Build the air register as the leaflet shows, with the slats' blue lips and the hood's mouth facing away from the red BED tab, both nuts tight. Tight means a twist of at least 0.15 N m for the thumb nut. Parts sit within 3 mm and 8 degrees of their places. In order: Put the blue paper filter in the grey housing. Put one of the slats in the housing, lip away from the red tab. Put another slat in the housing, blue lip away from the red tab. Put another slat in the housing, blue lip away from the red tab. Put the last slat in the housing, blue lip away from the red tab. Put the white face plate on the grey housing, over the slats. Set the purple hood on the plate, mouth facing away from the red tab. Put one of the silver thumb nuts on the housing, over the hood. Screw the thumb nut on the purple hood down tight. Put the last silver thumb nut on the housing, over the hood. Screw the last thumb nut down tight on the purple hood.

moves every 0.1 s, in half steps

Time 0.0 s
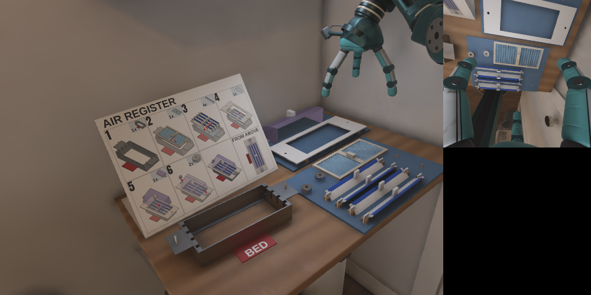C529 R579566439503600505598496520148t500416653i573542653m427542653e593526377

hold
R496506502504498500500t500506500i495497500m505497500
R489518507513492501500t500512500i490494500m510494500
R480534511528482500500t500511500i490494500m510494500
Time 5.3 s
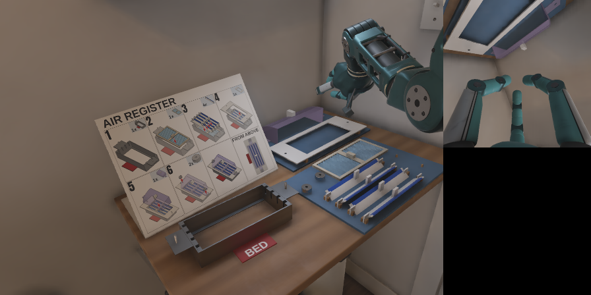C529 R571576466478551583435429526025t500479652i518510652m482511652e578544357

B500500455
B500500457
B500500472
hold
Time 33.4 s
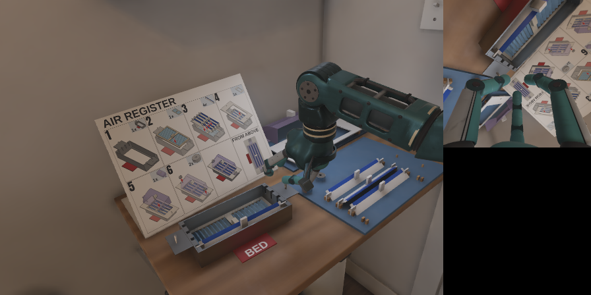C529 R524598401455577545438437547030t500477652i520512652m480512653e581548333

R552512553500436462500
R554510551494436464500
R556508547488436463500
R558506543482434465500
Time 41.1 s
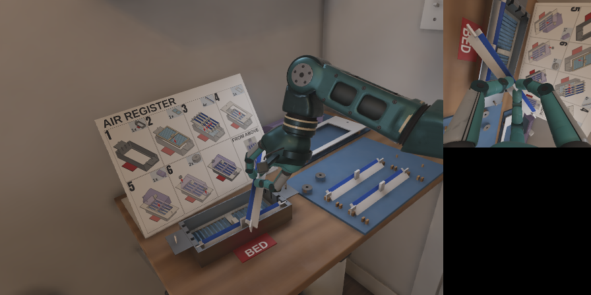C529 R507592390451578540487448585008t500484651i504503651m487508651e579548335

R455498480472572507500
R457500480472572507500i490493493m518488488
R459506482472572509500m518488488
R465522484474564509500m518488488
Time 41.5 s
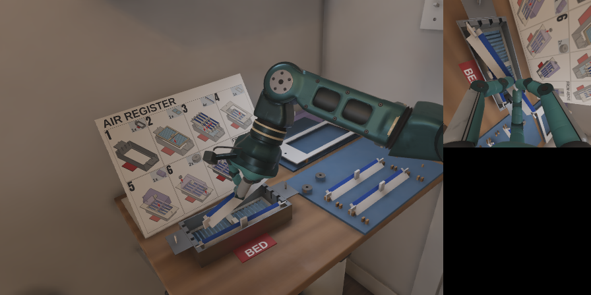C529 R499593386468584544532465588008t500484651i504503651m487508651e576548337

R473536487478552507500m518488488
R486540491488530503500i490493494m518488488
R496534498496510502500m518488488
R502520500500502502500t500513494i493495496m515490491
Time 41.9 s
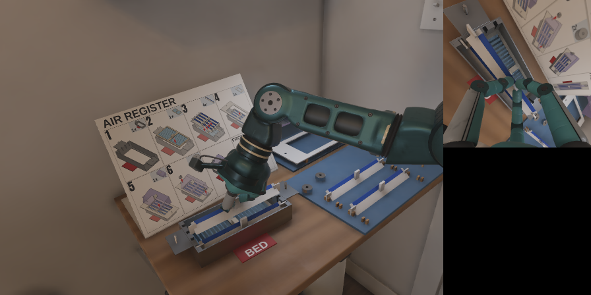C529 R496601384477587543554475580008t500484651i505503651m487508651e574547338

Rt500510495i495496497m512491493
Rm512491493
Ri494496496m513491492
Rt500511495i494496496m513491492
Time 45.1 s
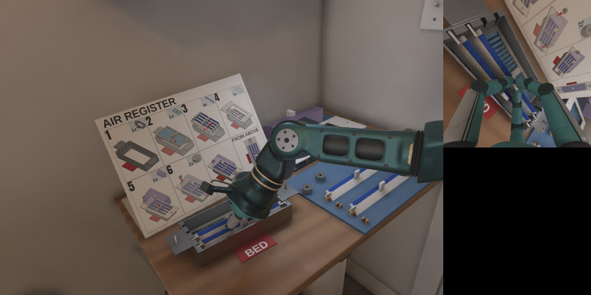C529 R496610384469579553556470577010t500483652i506503651m486508652e580548334

Rt500498500i502501500m499501500
Rt500498500i502501500m498501500
Rt500495500i506503500m496502500
Rt500495500i511506501m495503500
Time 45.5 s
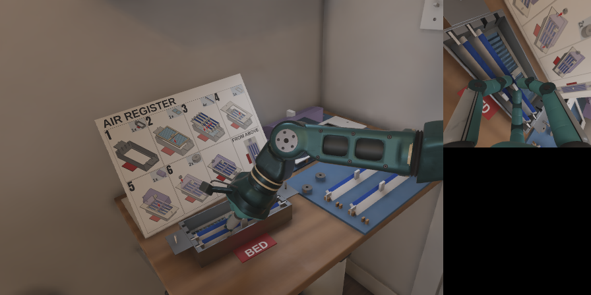C529 R496611384469579553556470577016t500480652i508505651m483510652e579548334

Rt500497500i510506501m497502500
Rt500500501i508504501m499500501
hold
Rt500501500
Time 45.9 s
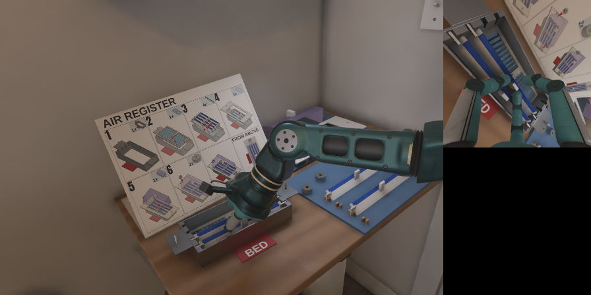C529 R496611384469579553556470577028t500477653i518511652m481511652e580548334

R504490494
R509476488t500499500i502501500m499501500
R515460483498502500500
R525448481494506502500
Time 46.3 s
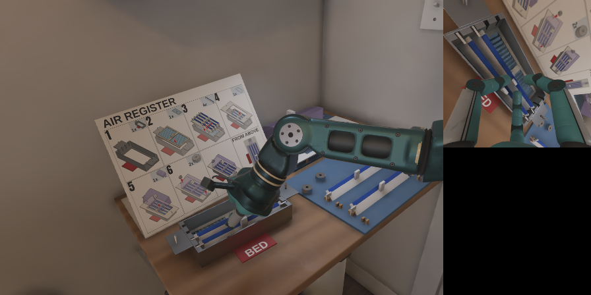C529 R498606382469579553557470577029t500477652i520511652m480511653e582548332

R555444489482516505500
R588448502466528506500
R607462517457540510500
R615478527455546514500
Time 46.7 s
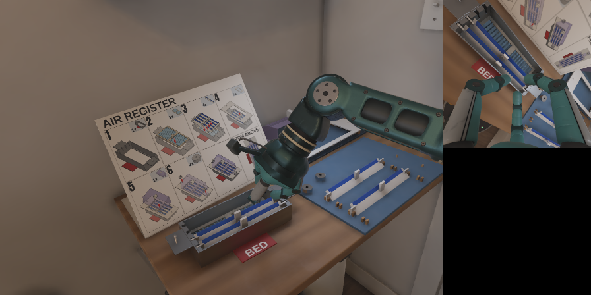C529 R515595382473588540572490569030t500477653i520512652m480512653e590547325

R617492532457552516500
R615500531461554518500
R613502531467558520500
R613504529471560523500
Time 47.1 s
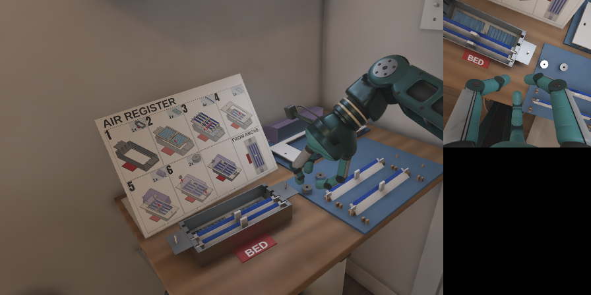C529 R540594388472593523592519535030t500477653i520512652m480512653e586546316

R611506525475564527500
R611508523479566531500
R611510519484568531500
R611512517490570534500
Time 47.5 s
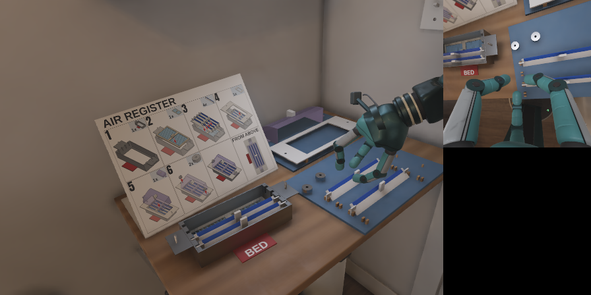C529 R563595392462589524589542485030t500477653i520512652m480512653e575546315

R607516513496572536500
R602520511502574534500
R584530512507570530500
R559542513509562526500
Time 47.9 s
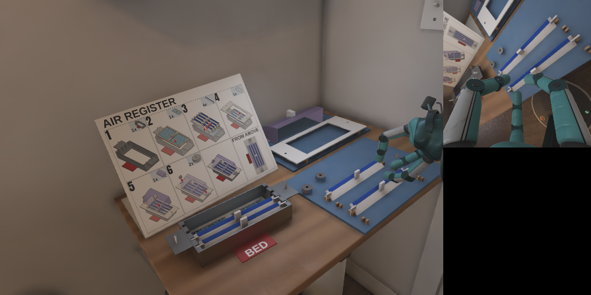C529 R584599396457578546556563446030t500477653i520512652m480512653e568546321

R531544516507540514500
R505538516504518504500
R495522512
R498508504
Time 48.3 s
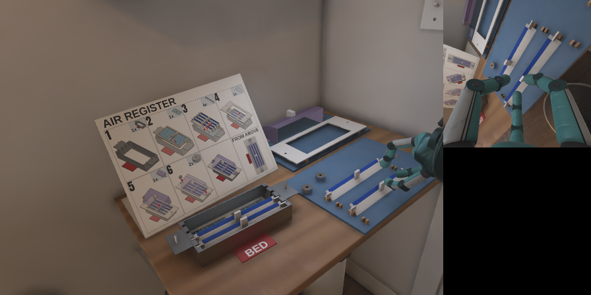C529 R587606399461573557541569440030t500477653i520512652m480512653e568546323

hold
hold
hold
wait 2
R496512504
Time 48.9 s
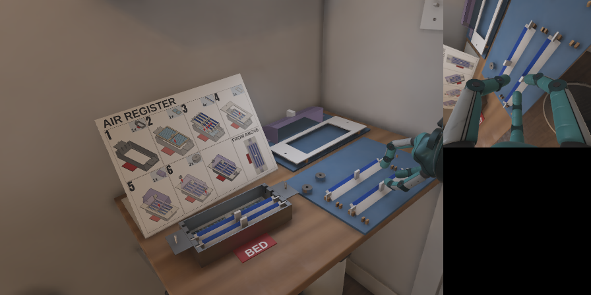C529 R587606399462573557541568440030t500477653i520512652m480512653e568546323

R490524508
R487528511498502500500
R489528514
R491524512500500500500
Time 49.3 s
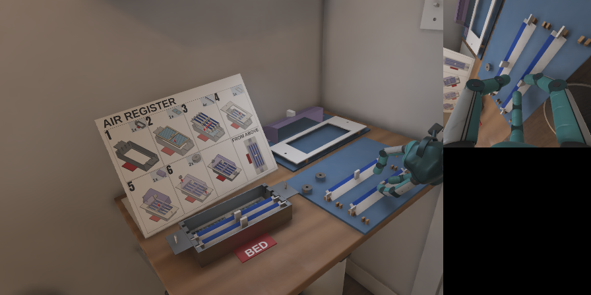C529 R585612401462573556541568439030t500477653i520512652m480512653e570547323

R494518510
R498510506
R500504502
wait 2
Rt500503500i498499500m503498500
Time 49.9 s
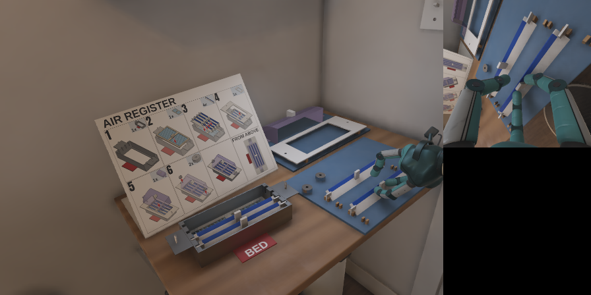C529 R584615403462573556541568439030t500477653i520512652m480512653e572547324

Rt500505500i496498500m505497500
Rt500505500
Rt500505500i496497500m505497500
Rt500505500i496497500m505497500
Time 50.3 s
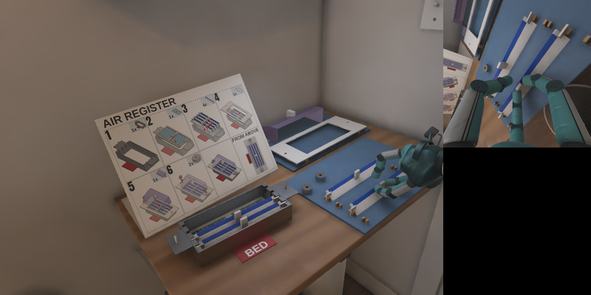C529 R584615402462573556541568439020t500482653i517510652m484509653e572547324

Rt500505500i496497500m505497500
Rt500505500i499500500m501499500
Rt500505500m500500499
Rt500505500i500500499
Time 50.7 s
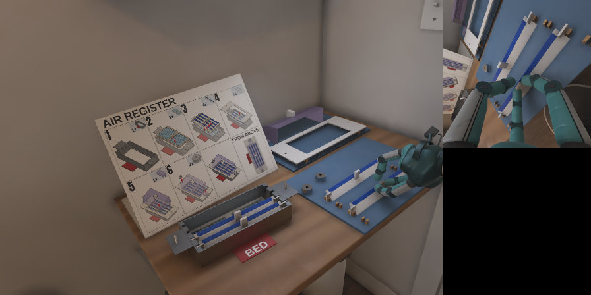C529 R584615402462573556541568439015t500489653i516509653m486508654e572547324

Rt500505500
Rt500505499
Rt500503498i494497497m506496497
Rt500507495i487492493m513492493
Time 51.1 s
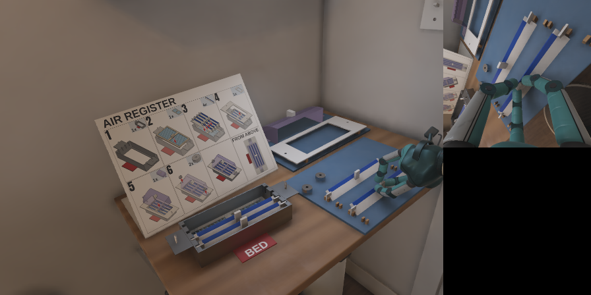C529 R584615402462573556541568439012t500493653i516509653m485509653e572547324

Rt500512492i481489489m520489488
Ri481489489m519489488
Ri481489489
hold
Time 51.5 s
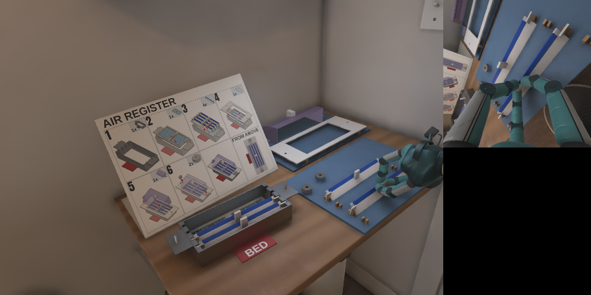C529 R584615402462573556541568439007t500496650i514508652m487507652e572547324

hold
R498484500t500509495m519489489
R496468500500498498500
R492450498502486490500
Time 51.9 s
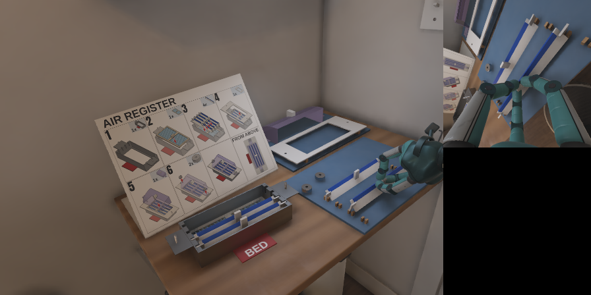C529 R584611402462574556542568439007t500496650i514508652m487507652e571546322

R486440493503472478500
R479448487504452460500
R471462483505434446500
R467476480507424442500
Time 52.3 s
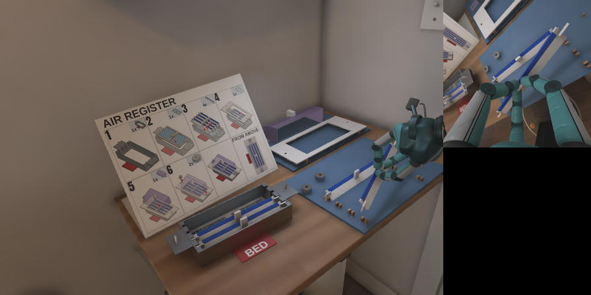C529 R579601399467582546576552462007t500496650i514508652m487507652e570546318

R467486480511422444500t500507496i480490489m520490488
R467494480515420447500
R465498482518418449500
R465500484520418453500
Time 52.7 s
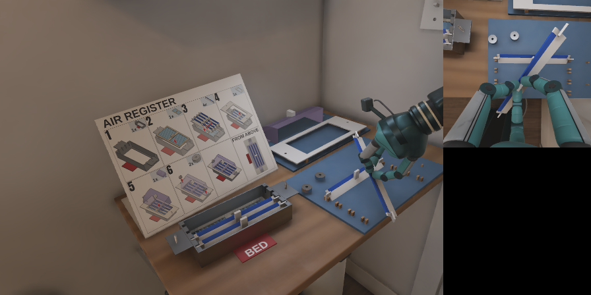C529 R572599395479590539597514520007t500496650i514508652m487507652e575546316

R465502484522418457500i480490488m520490488
R463504486524416461500i480490488m520490487
R463506488526414463500i480490488m520490487
R460504492526412465500i480490488m520490487
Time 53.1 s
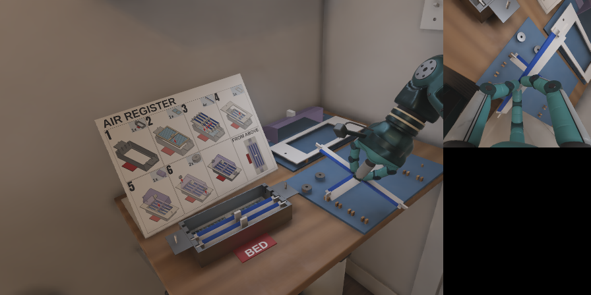C529 R564600392481588543565478573007t500496650i514508652m488507652e580546315

R458504494525412469500i480490488m520490488
R456504496527412473500i480490488m520490488
R456504496527412473500i480490488m520491488
R454502498527412473500t500506497i480490488m520491488
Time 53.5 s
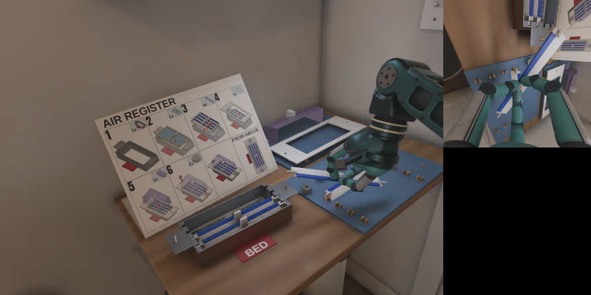C529 R556601391472585545509456589007t500496650i514508652m488507652e586546316

R454502500527412475500i480490488m520491488
R452500500527412477500i479490488m520491488
R452498500527412477500i480490488m520491488
R450496500529412475500i479490488m520491488
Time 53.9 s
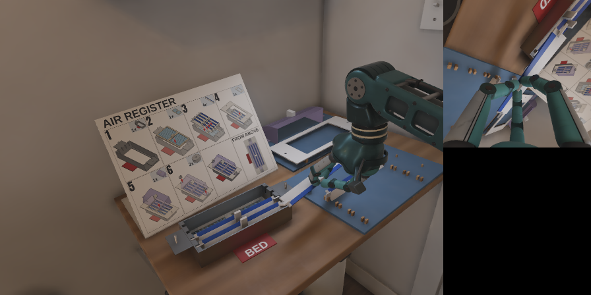C529 R544601391458582538439443556007t500496650i514508652m488507652e588547320

R450496502529412475500i479490488m520491488
R450494502529412473500i479490488m521491488
R448492502529412473500i479490488m521491488
R446490501531414471500i479490488m521491488
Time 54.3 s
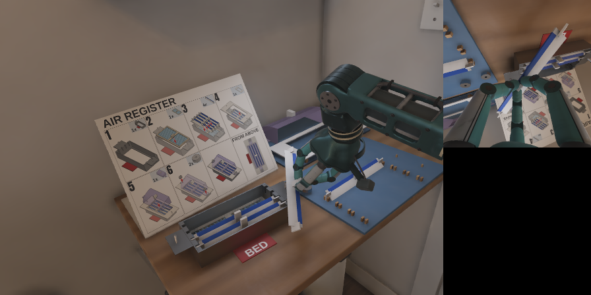C529 R534600391453584528413451500007t500496650i514508652m488507652e588547325

R446490501531416471500i479491488m521491488
R444490499533416470500i479491487m521491487
R448490500531422469500i479491487m521491487
R466492498521450481500i479491488m521491488
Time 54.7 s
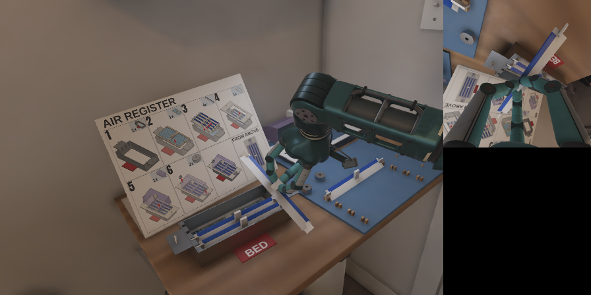C529 R521597391459589519429482432007t500496650i514508652m487507652e585548330

Rt500506497i479491488m521491487
Ri479491488m521491487
Ri479491488m521491487
R496498500502494500500i479491488m521491487
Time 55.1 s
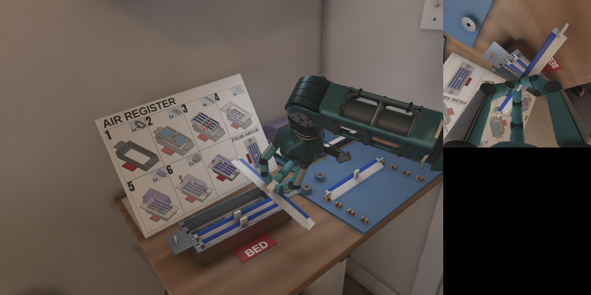C529 R519597391460590519434487426007t500496651i514508652m487507652e585548330

R474494501515466487500i479491488m521491487
R450490500531436471500i479491488m521491487
R438486499540422466500i479491488m521491487
R436488497542422464500i479491488m522491487
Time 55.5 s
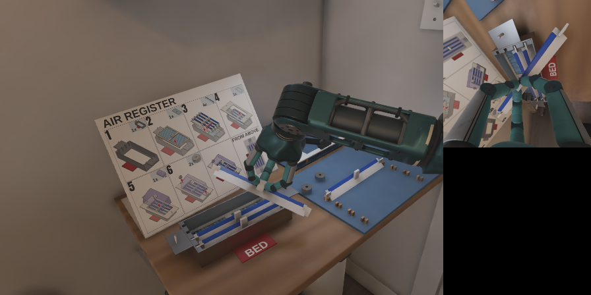C529 R511595391468592522469512406007t500496651i514508652m487507652e583548332

R434492495546424464500i479491488m522491487
R434498495546426466500i479491488m522491487
R440510495541434470500t500505497i479491487m522491487
R450522496535446476500i478491487m522491487
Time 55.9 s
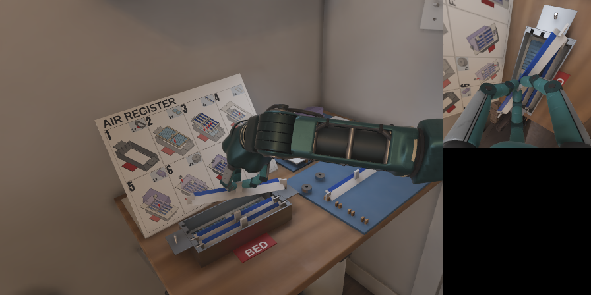C529 R497595390477590538528543414007t500496651i514508652m487507652e578548333

R470532497521468487500i478491487m522491487
R488534497508488496500i478491487m522491486
R500522500i478491487m522491486
Ri478491487m522492486
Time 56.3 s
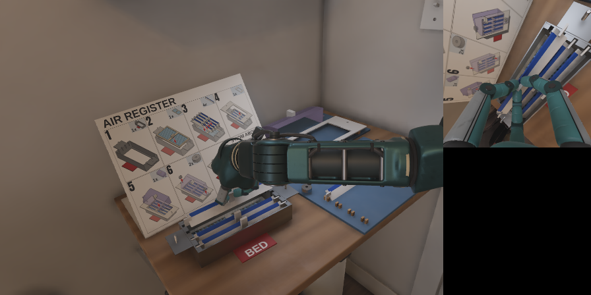C529 R493601390476587543543549424007t500495651i514508652m488507652e576548334

R502500500i478491487m522492486
Ri478491487m522492487
Ri478491487m522492487
Ri478491487m522492487
Ri478491487m522492487
Ri478491487m522492487
R500502500i478491487m522492487
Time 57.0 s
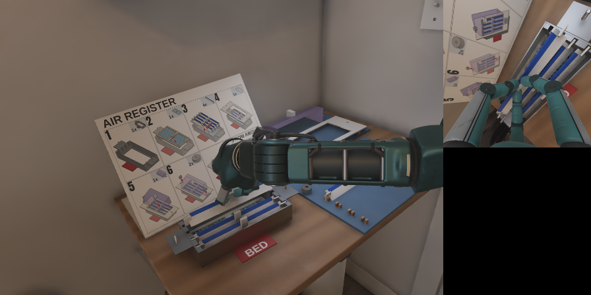C529 R493601390476587543543549424007t500496650i514508652m488507652e576548334

R500510502498500500500i478491487m522492487
R500518502494500498500i478491487m522492487
R500520502i478491487m522492487
R500520500i478491487m522492487
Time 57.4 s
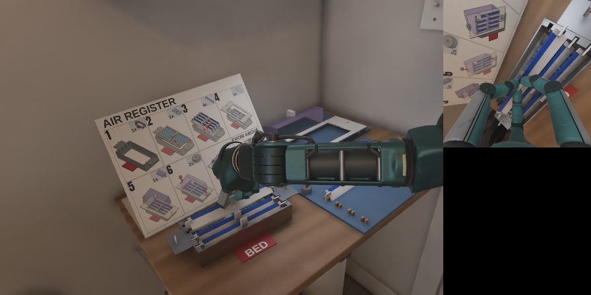C529 R493604390477588541543547423007t500496650i514508652m488507652e575548334

R500518500i478491487m522492487
R500518500i478491487m522492487
R498522500i478491487m522492487
R500524500500498500500i478491487m522492487
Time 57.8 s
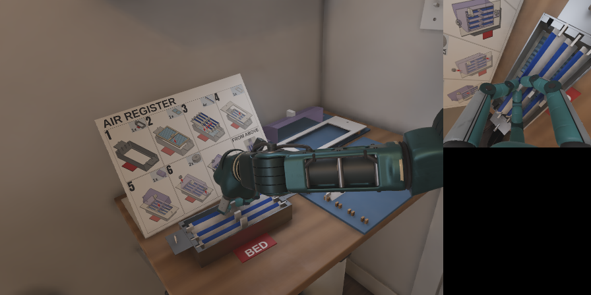C529 R493608390477588541543547423007t500496650i514508652m488507652e574547335

R500516498i478491487m522492487
Ri478491487m522492487
Ri478491487m522492487
Ri477491487m522492487
Ri477491486m522492486
Ri477491486m523492486
Ri477491486m523492486
Ri477491486m523492486
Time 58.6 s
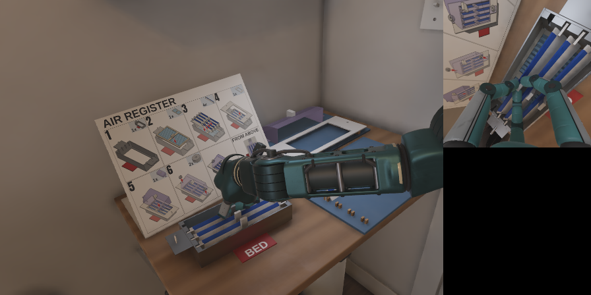C529 R493611390477588540544547423007t500496650i514508652m488507652e574547335

Rt500504498i482493490m517494490
Rt500501499i494498497m506498497
R500502502t500499500i501500500m499500500
Rt500499500
Rt500498500i501501500m499501500
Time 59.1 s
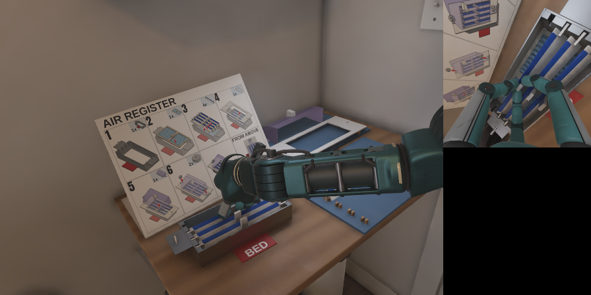C529 R493611390477588540544547423011t500494651i516509652m486508652e574547335

Rt500498500i502501500m499501500
Rt500492500i505503500m495503500
Rt500487501i508505500m492505500
Rt500488501i506503500m494504500
